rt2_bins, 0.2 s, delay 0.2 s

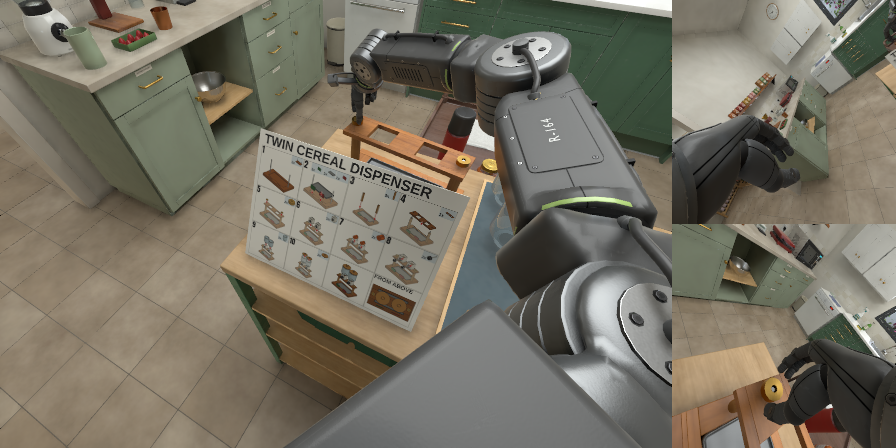R 671 -460 200, -2 0 -100, 86 -50 -2, 41, tips 12 12 104, 19 66 106, 6 65 105, -8 34 55, -18 33 50. L 571 329 456, 36 -11 -93, -79 50 -36, 16, tips 13 -25 105, 20 -53 105, 5 -54 106, -8 -34 55, -18 -33 50. Base. Head -33 52. Camera 117 -41 638, 52 -33 -79, -54 -84 0

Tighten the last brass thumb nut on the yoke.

0 128 128 128 128 130 190 126 128 128 128 128 128 128 128 128 128 128 128 128 128 128 128 128 128 128 128 128 128 202 128 128 128 128 128 128 128 128 128 128 128 128 128 128 128 128 128 128 128 128
